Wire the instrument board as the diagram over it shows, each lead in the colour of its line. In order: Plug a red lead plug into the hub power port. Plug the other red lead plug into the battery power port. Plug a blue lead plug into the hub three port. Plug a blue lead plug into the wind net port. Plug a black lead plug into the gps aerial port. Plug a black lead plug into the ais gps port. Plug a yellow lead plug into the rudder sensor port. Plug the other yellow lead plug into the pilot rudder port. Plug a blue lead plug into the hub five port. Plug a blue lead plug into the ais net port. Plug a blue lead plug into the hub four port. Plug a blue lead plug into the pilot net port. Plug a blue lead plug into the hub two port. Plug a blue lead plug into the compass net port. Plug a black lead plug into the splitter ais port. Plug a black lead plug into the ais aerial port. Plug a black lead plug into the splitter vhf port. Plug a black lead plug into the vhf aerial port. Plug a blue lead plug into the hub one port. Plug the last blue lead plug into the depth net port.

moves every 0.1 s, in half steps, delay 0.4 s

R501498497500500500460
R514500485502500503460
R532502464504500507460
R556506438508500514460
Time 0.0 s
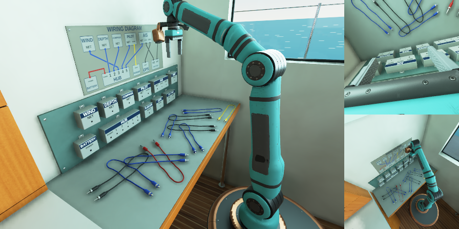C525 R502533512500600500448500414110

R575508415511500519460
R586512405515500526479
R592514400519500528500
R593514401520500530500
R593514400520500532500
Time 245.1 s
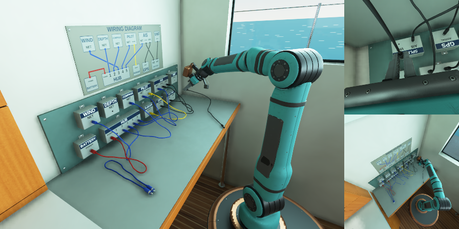C525 R518598551439570536449500414010

hold
hold
hold
hold
R499496498
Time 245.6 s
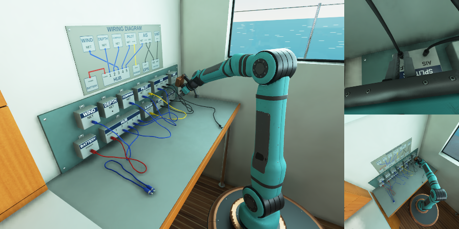C525 R506615561439570536449500414010

R494496501
R490496503
R487496505
R487496505
R487496505
R489498504
R487496505
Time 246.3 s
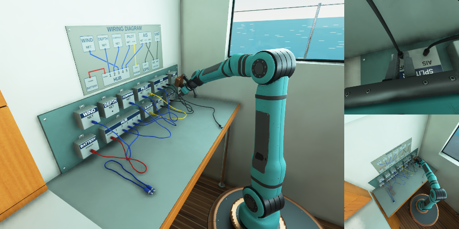C525 R505615562439570536449500414010

R487498505
R485498506
R485498506
R482500509501502502500
R480500510
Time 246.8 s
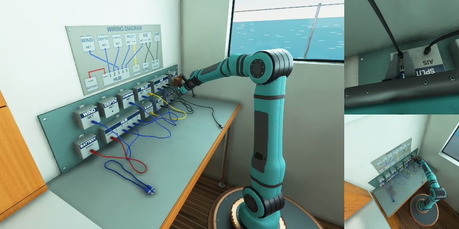C525 R502615563439571536449500414010

R478502511
R501498497500500500500
hold
hold
hold
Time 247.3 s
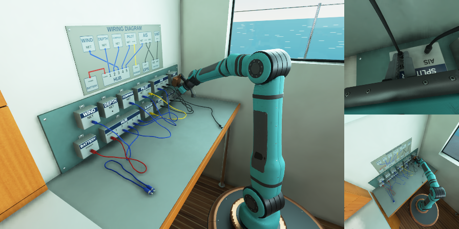C525 R501615564440571536448500414010

hold
hold
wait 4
R499496498500500500513
hold
hold
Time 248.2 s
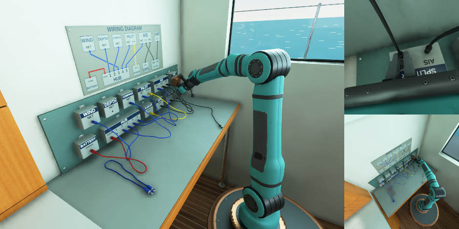C525 R501615564440571536448500414010

hold
R509484492
R523460484501498502500
R542428472502496503500
R557400463501492502500
R570388454501486502500
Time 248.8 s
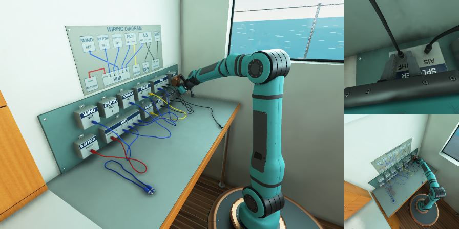C525 R500615564440571536448500414023

R577386446500478500500
R586396436500470500500
R593406427500466500500
R600422416500462500500
R605438408500458500500
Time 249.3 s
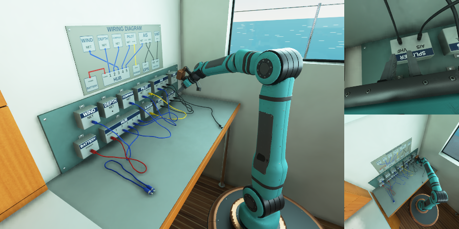C525 R510600558437570534453500412023

R607454401499456498500
R608468396499454498500
R609476392500454498500
R610480390500454500500
R612480389498454500500
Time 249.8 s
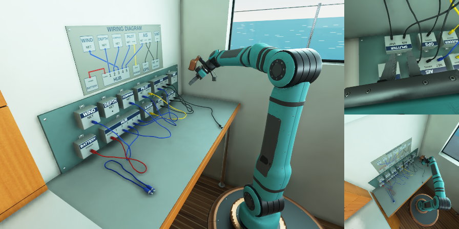C525 R529583543431570518475500403023

R613482391498456500500
R612482390498458498500
R611482390498460498500
R603482396498466498500
R590484410498472500500
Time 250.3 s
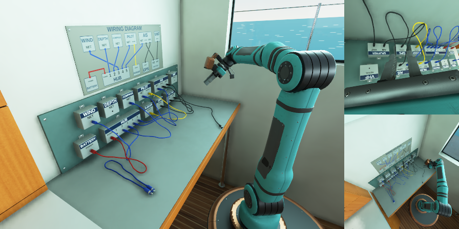C525 R551578522429570496506501400023

R566490436498482500500
R538494461
hold
hold
R501498496500498500500
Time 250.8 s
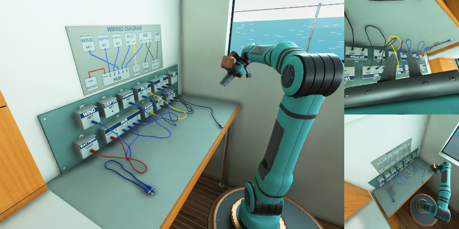C525 R570575504432570480528501404023

R501498498
hold
R499502496501498498500
R493518485501488496500
R485540471502474494500
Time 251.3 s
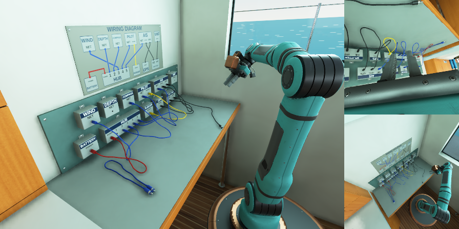C525 R574575499433570477533500405023

R478560460505456491500
R474572457506444491500
R476576457507436490500
R478576459508434491500
R479576463510434490500
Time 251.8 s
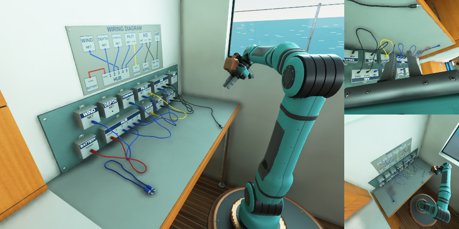C525 R573578497436572472540500408023

R480576465511434491500
R481584466511434492500
R481590467509438493500
R485584469507450496500
R488568477505468497500
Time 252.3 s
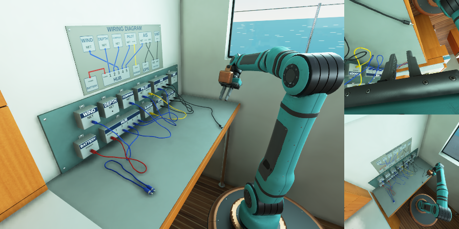C525 R568594489458578453575501434023

R493542485
R497520493502494499500
hold
hold
hold
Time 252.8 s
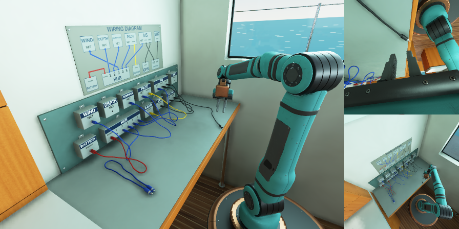C525 R564611484480582446594500465023

R500506489500492500503
R502516482501482502500
R501526474501472502500
R503530472502464499500
R502532470502460499500
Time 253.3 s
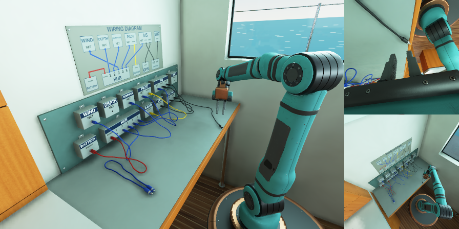C525 R564612483481582446594500466024

R502534471500458500500
R501538471500458500500
R501546472500462500500
R501548476500474500500
R502544484
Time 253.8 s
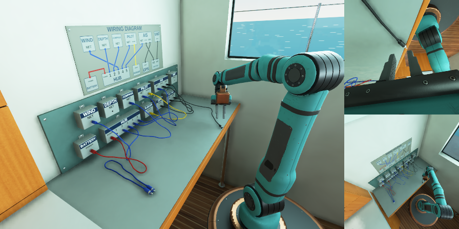C525 R564617479491582444599500484026

R502530492
hold
hold
R500500496500500500474
hold
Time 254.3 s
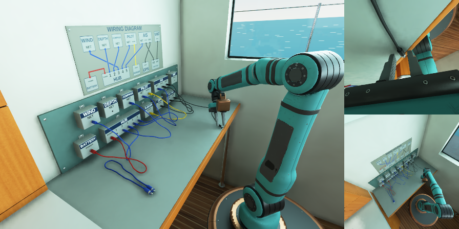C525 R565627474504582443600500507026

hold
R500500498
hold
hold
R498472502510502501500
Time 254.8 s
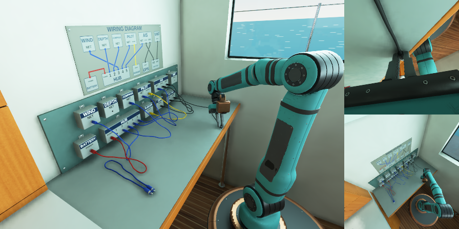C525 R565628474504582443600500507011

R496440506518506501500
R493400510520518501500
R491374513516534501500
R489362516508548500500
R488358520500558500500
R484360529490564503500
